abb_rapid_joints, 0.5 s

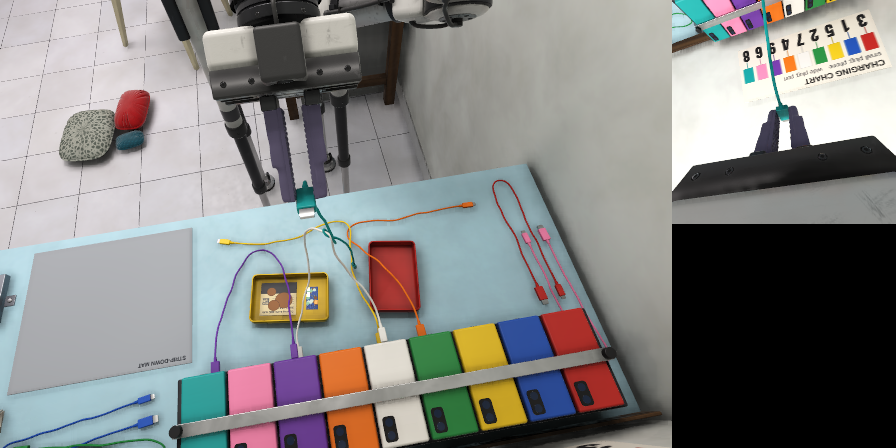R joints -50 112 47 103 -83 -90 -47, 754 -74 519, 77 -16 -61, 21 98 1, 15. Torso joints 609. Base. Camera 928 -93 795, -43 11 -90, 33 94 -5
MoveAbsJ [-50.2,111.9,46.7,103.2,-83.3,-90.3,-47.0], vmax, fine, tool0;
g_MoveTo 14.8;
Set_torso [609.1];
Set_base [0.0,0.0,0.0];

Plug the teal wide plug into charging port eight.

MoveAbsJ [-46.8,111.0,48.8,105.4,-82.1,-89.0,-49.6], vmax, fine, tool0;
g_MoveTo 0.0;
Set_base [0.2,0.0,0.0];
